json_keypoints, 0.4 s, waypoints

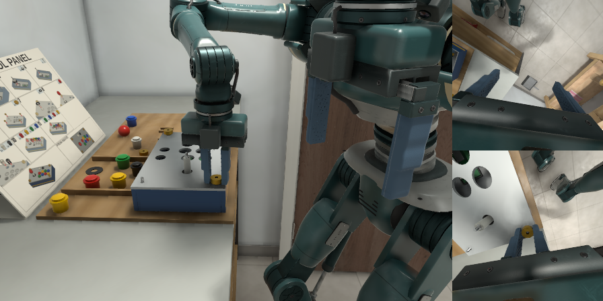R 381 -12 81, -1 0 -100, -87 49 0, 22. L 335 289 256, 0 0 -100, 0 100 0, 110. Base. Camera 546 537 401, -29 -86 -42, -95 32 -1
{"right": {"points": [381.7, -11.8, 201.4, 399.4, -22.3, 81.3, 362.6, -1.4, 81.5]}, "left": {"points": [334.9, 289.5, 375.7, 334.9, 354.5, 255.7, 334.9, 224.5, 255.7]}, "base": [0.0, 0.0, 0.000]}

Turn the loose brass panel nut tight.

{"right": {"points": [381.6, -12.3, 201.4, 387.3, -27.0, 81.3, 374.8, 3.1, 81.4]}}
